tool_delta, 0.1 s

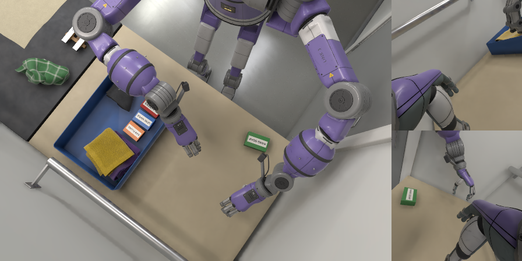R -26 1122 149, 2 100 -4, 55 -4 -83, 96, tips 15 -11 124, 21 105 124, 4 105 126, -13 105 122. L 128 1175 -61, -21 97 -14, 80 26 54, 66, tips 15 -6 124, 21 -87 125, 4 -87 125, -13 -87 122. Base. Camera 1302, 0 99 15, 100 0 0

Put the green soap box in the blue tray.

R538519509502502485500t500499500i500501500m500501500r500500500 L500500500500500500501t500501500i500500500r500500500 B500500500
